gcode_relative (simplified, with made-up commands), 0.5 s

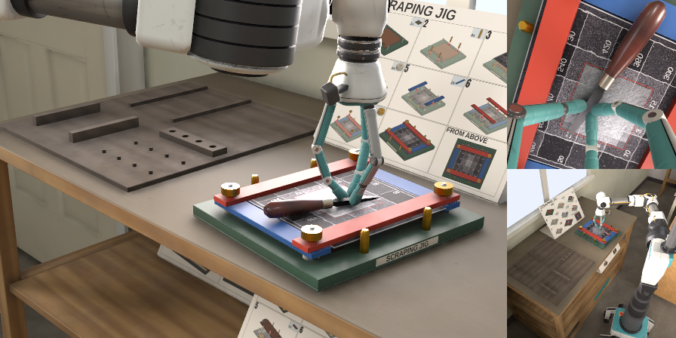R 468 -533 51, -2 2 -100, 51 86 0, 4, tips 0 -14 198, 3 4 199, -6 3 199. Base. Camera -529 -984 508, 80 49 -36, 52 -85 0

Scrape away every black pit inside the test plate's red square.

G91 G1 X19.4 Y52.6 Z-2.0 A0.1 B-0.1 C26.1 S0.0
M100 (base) -0.2 -0.3 0.0
